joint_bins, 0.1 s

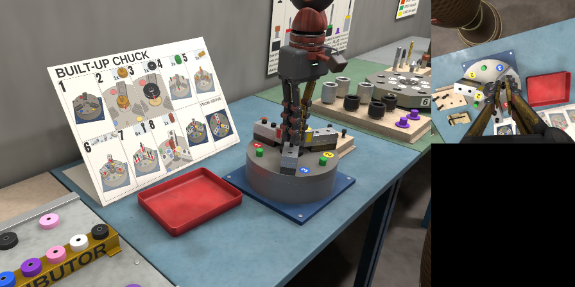R joints -35 2 37 105 0 37 35, 408 271 165, 0 0 -100, -1 100 0, 11. Torso joints 205. Camera -93 780 507, 75 -47 -47, -53 -85 1

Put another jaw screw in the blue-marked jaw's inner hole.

128 129 128 128 128 127 128 0 128
